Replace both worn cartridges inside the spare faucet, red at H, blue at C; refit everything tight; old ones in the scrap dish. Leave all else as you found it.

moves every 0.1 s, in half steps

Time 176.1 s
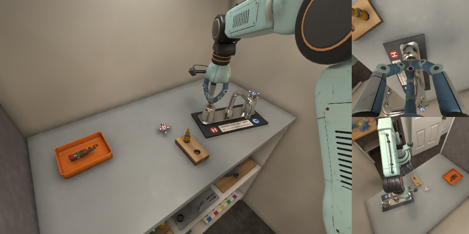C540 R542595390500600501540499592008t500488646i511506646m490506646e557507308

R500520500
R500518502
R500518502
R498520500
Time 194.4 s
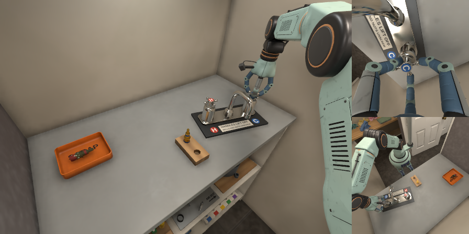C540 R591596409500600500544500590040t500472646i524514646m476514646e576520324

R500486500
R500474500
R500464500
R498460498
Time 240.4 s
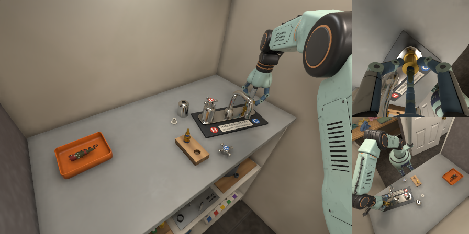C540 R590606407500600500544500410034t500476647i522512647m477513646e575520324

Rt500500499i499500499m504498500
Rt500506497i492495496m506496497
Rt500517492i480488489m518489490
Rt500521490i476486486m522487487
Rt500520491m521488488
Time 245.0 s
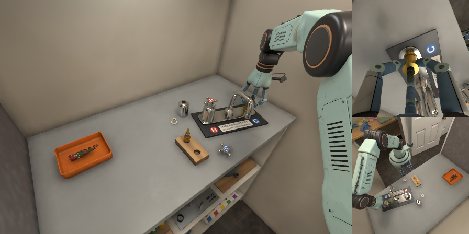C540 R590606407501600499451500413029t500478646i520511646m480512646e575520324

R498496500502486500500t500499500i499500500m500499500
R498496500502524500500t500498500i502501500m498501500
R498498500500568500500t500496500i503501500m497502500
R500498500500594502500t500494500i504503500m495503500
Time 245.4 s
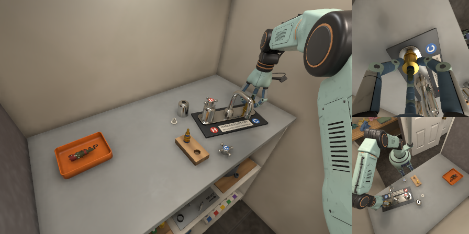C540 R589606407501600500438500422036t500475647i523512647m477514646e575520324

R500500500500602502500t500494499i504503499m495503500
R500500500500602500500t500497500i503502500m498501501
R500500500500602500500i501501500
R500500500500602500500m501499500
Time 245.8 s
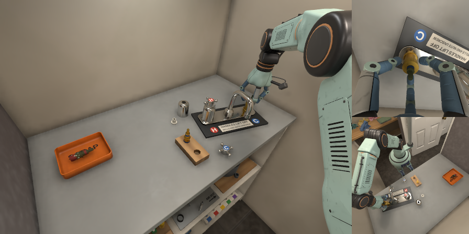C540 R589606407500600500401500487045t500470647i526515647m473516647e575520324

R500500500498604500500
R500500500498602500500
R500502500500602500500
R500500500500604500500
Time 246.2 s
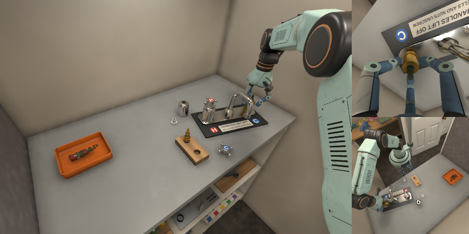C540 R589606407500600500420500560044t500470647i526515647m474515646e575520324

R500500500500604500500
R500500500500602500500
R500500500500602500500
R500500500500604500500
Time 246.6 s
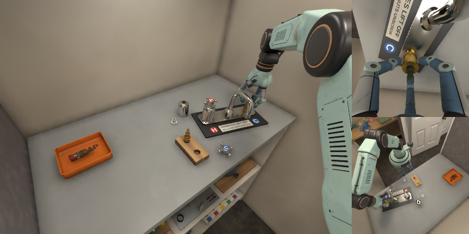C540 R589606407500600500485500599044t500470647i526515647m474515646e575520324

R500500500500604500500
R500500500502602500500
R500500500502602500500
R500500500500602502500
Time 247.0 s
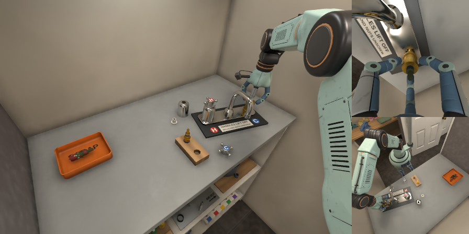C540 R589606407500600500559500581044t500470647i526515647m474515646e575520324

R500500500500602502500
R500500500500604500500
R500500500500604500500
R500500500500602500500
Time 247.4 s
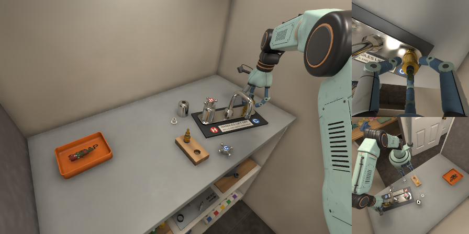C540 R589606407500600500599500517044t500470647i526515647m474515646e575520324

R500500500500604500500
R500500500500590500500t500506500i495498500m504498500
R500500500500564500500
R500500500500538500500t500506500i495497500m504498500
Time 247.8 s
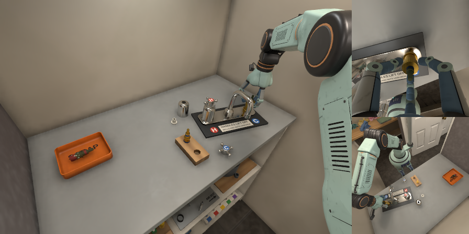C540 R590606407500600500589500454037t500474647i523514647m477514646e575520324

Ri495497500m504498500
Rt500500499m504497500
Rt500510496i488493495m511493496
Rt500520491i477487487m522487488
Rt500527486i469483478m530482479
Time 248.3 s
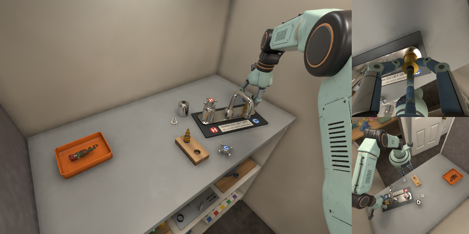C540 R589606407500600500586500448031t500477646i520511647m479512647e575520324

hold
Rm529483480
hold
hold
R500498500500478500500t500522489i473484482m526485483
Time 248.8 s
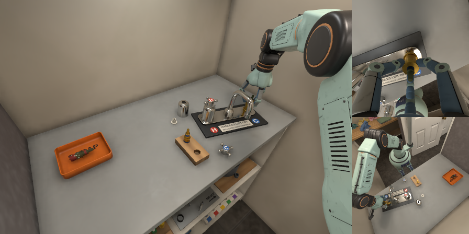C540 R589606407500600500586500449030t500478646i519512646m480512646e575520324

R500498500500452500500t500520490i475485484m524486485
R500498500500426500500t500519492i478485486m524488487
R500498500500406500500t500518492i479486487m523489487
R502498500500396498500t500517492i480486487m522489488
